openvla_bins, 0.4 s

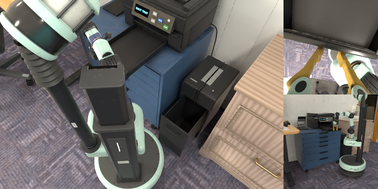R -171 -145 957, 14 47 87, 74 54 -41, 40. Camera 1388, -2 -58 -81

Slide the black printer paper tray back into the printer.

161 98 149 143 138 120 102
